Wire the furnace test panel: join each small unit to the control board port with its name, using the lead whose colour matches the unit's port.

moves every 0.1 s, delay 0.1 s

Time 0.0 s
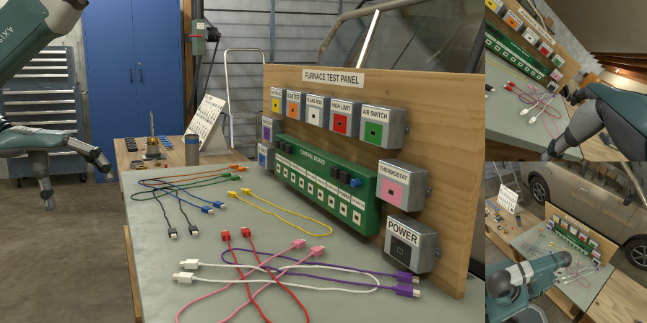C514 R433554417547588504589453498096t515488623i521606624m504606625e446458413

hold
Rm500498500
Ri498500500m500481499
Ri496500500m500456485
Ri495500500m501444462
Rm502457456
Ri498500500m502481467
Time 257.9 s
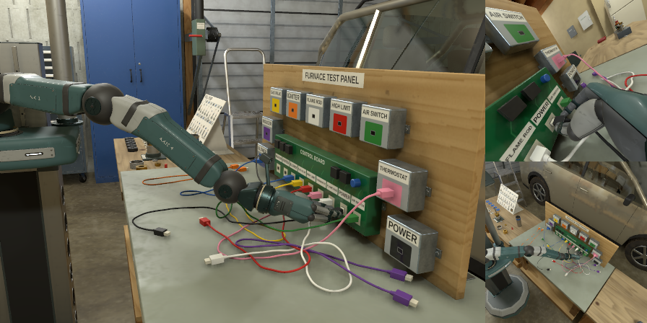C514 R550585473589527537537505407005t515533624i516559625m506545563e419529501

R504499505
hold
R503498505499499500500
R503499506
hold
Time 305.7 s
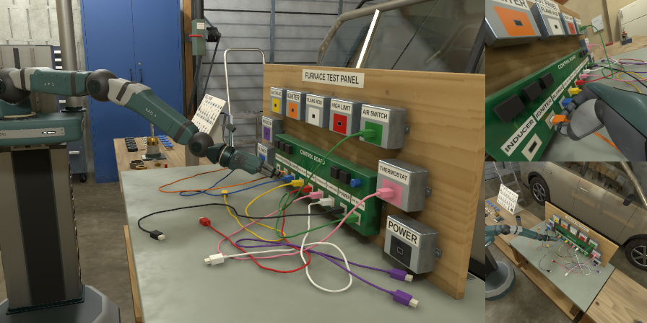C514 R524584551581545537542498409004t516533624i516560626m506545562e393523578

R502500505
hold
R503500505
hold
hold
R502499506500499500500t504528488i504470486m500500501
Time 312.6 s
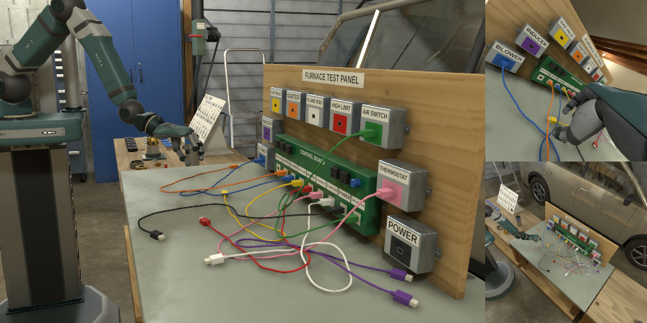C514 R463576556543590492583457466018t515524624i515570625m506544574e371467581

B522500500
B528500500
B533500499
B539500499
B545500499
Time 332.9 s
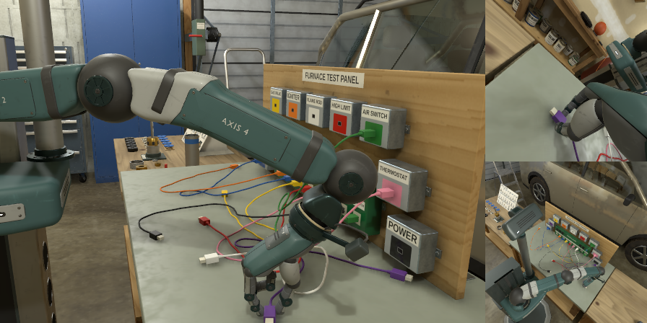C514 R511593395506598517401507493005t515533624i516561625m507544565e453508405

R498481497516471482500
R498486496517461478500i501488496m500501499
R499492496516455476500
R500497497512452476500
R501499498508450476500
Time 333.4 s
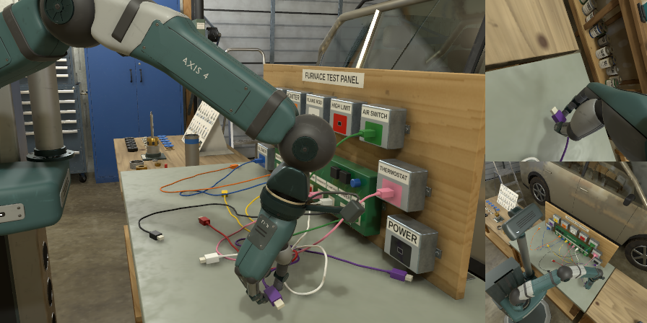C514 R511586394516584552437549440005t516533624i516561625m507545563e442483403

R501500498503449477500
R502500500499449478500
R502499501495448479500
R502498501491448480500
R502498502488449482500
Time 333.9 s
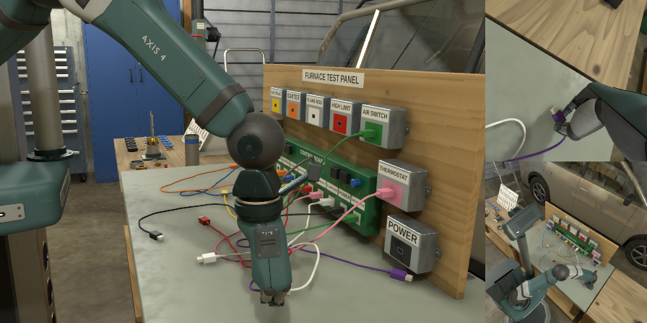C514 R511586394495583555529554421005t516533624i516561625m507545563e435472403

R501499503484449483500
R501500504481450483500
R500502505479453484500
R499506506478457486500
R499512505479464489500
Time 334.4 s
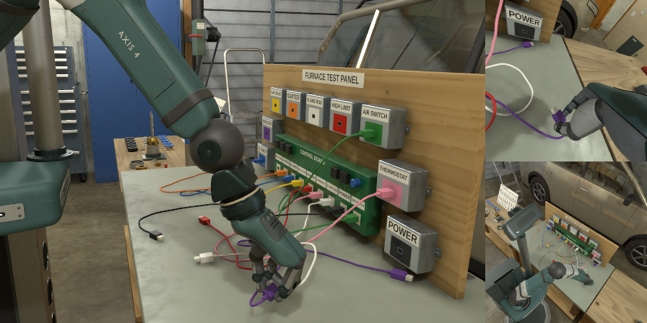C514 R511588395489599513593515466005t517533624i516561625m507545563e431466406

R499517504481471491500
R499517503486479493500
R499515503490487495500
R499510502495494498500
R500507500
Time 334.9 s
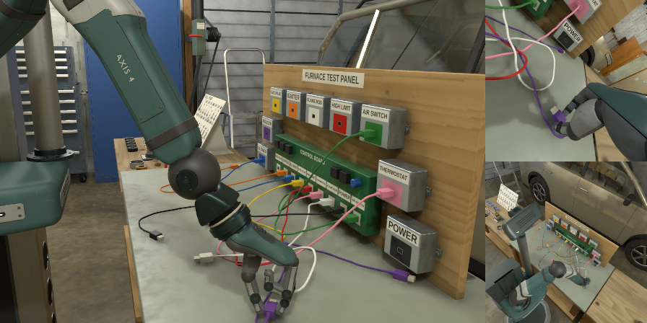C514 R511595395499599488600500498005t516533624i516561625m507545563e434469407

R500503500500500500500
Rt500513496
hold
hold
R500500498509513498500t500510497i501489497
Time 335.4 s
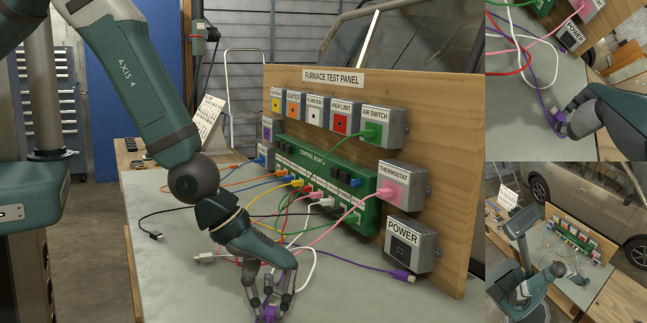C514 R511596395499599488600500498005t516533624i516561625m507545563e434470407

R500501496519527496500t500509498i501491498
R498501495525536493500t500507498i501492498
R496502495528539489500i501492498
R495503496528539484500t501506498i501493498
R494504496528536479500
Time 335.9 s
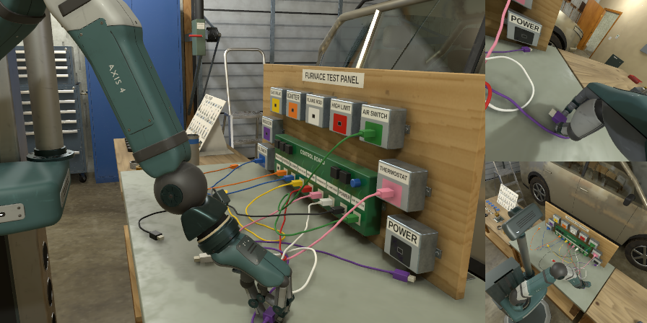C514 R510596395520594526581499441005t514533624i515562626m507545563e434470404

R494506498526531475500t502505499m500500501
R493507498523525473500t501505499i501494498
R494508499520519472500m500500502
R495508499517514473500t499505499
R496508500514510475500
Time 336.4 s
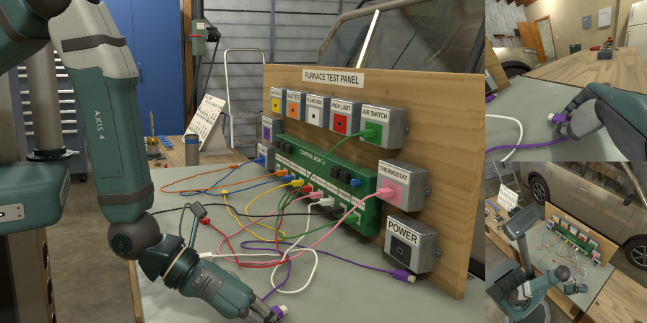C514 R510597394572557539548500412005t516533624i516562625m507545565e442483401

R497507500511507479500
R499505500506503487500t498505499
R500503500502501495500m500500501
hold
hold
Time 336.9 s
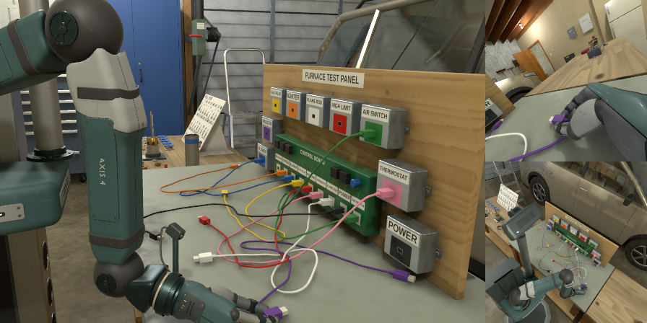C514 R509598394584537540543500409005t516533624i516561625m507545565e447493400

R500500500t498509497i501490497
R500497500t499516495i503485495
R502489499t499518494i503482494m500500499
R504479498m500500498
R506464497t502517494
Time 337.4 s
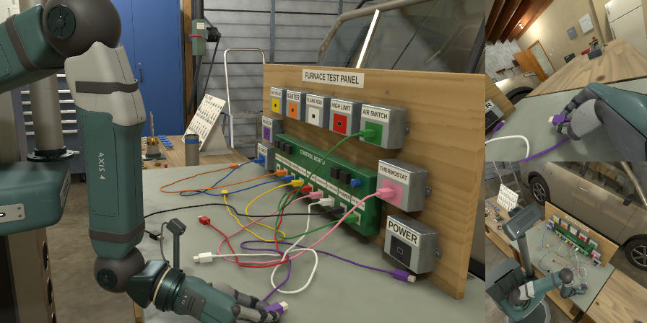C514 R510593394584537540542500409004t513534624i516561625m507545565e445489401

R509449496m500500498
R512439495
R515436494500500500500
R523441490500501499500
R532450486
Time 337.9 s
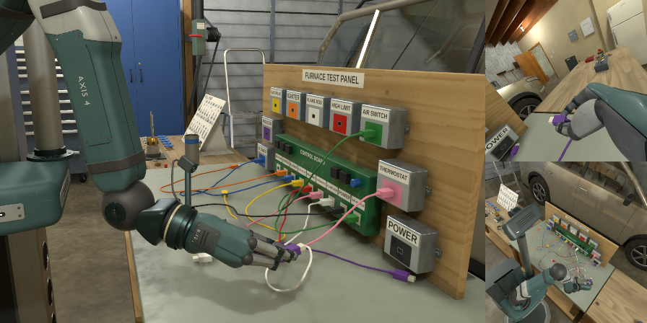C514 R516566391584537539542500409004t513534624i516561625m507545563e432469403

R540462482499501499500
R543472481499501499500
R535483483
R523490488500501499500
R511495493t504518494
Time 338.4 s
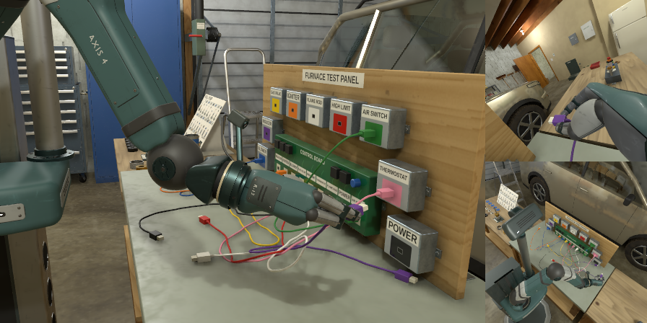C514 R536550383586536537540499408004t513534624i516561625m507545563e428464403

hold
hold
hold
hold
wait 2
B498500500
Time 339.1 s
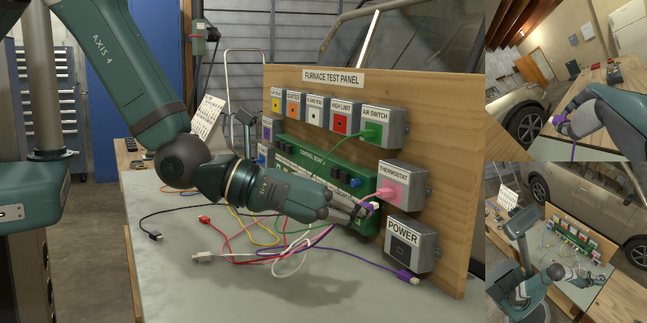C514 R537550382586536537540499408004t514533624i516561625m507545563e428464403

B492500500
B486500500
B480500500
B474500500
B468500500
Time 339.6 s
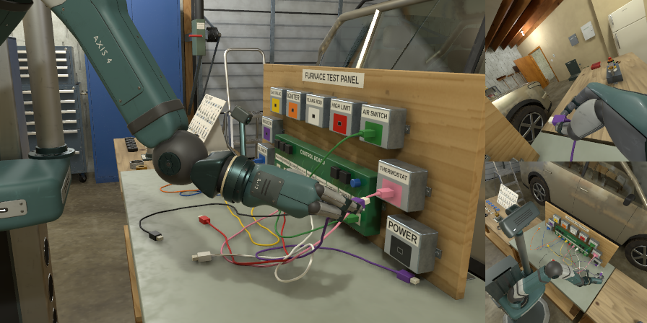C514 R535550388586536537540499408004t514533624i516561625m507545563e426465408

B463500500
B458500501
B453500501
B449500501
B444500500
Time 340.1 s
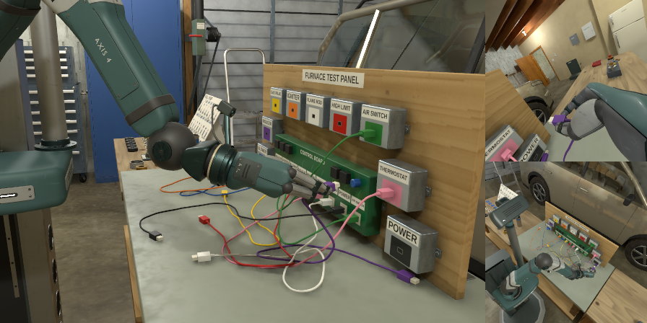C514 R528550412586536537540499408004t514533624i516561625m507545563e419464432

B440500500
B437500500
B434500501
B431500501
B428500501
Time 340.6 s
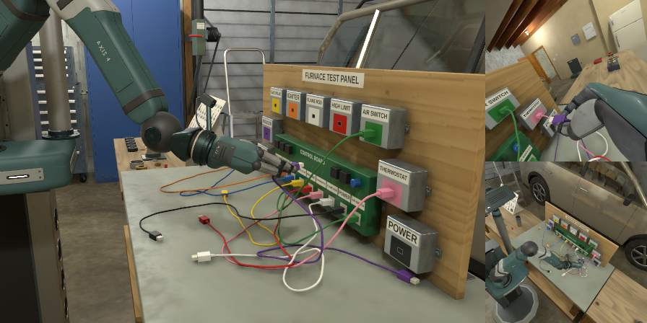C514 R517550444586536537540499408004t514533624i516561625m507545563e408465465

B426500501
B425500501
B424500501
B423500500
B423500500
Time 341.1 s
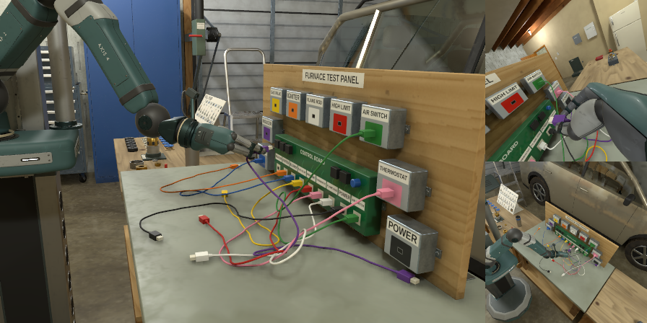C514 R505550482586536537540499408004t514533624i516561625m507545563e396465502

B424500501
B424500501
Rt505518494i503483494 B426500501
B428500501
B430500501
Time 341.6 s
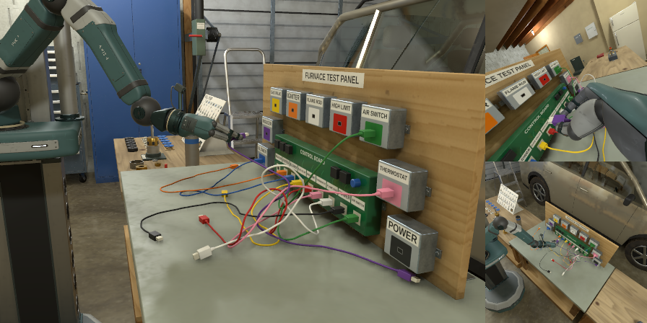C514 R493550520586536537541498409004t514534624i517561626m507545563e384465540

B432500500
B436500500
B439500500
B443500501
B447500501
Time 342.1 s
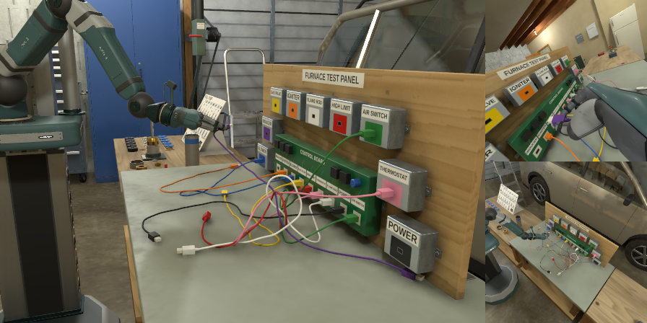C514 R483550552586536537541499409004t515534624i517561626m507545563e373465572

B452500501
B457500500
B462500500
B468500500
B473500500
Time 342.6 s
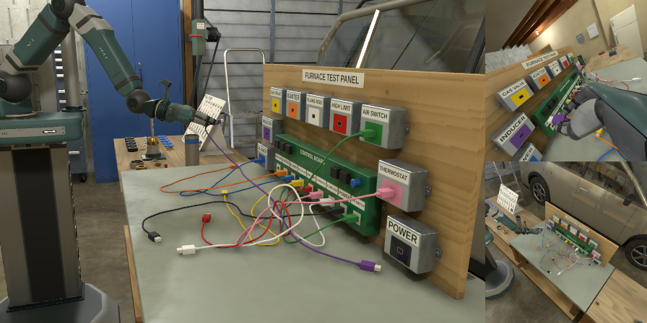C514 R476550573585536538541498409004t515534624i517561626m507545563e367465593

B478500500
B484500500
B490500500
hold
hold
